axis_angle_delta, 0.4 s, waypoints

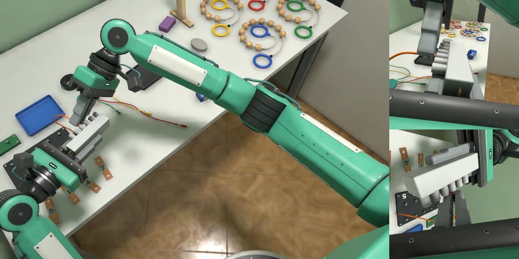R 670 150 236, -23 78 -59, -36 50 79, 5. L 634 143 205, 41 -90 -13, -91 -38 -17, 25. Camera 228 124 781, 42 -28 -86, -57 -82 -1

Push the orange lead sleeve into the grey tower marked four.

right position: 0.0 0.1 0.0; rotation: -0.49 -0.87 0.02 0.1; gripper: 1.5
left position: 0.0 0.0 0.0; rotation: -0.27 -0.93 -0.25 0.1; gripper: 0.1
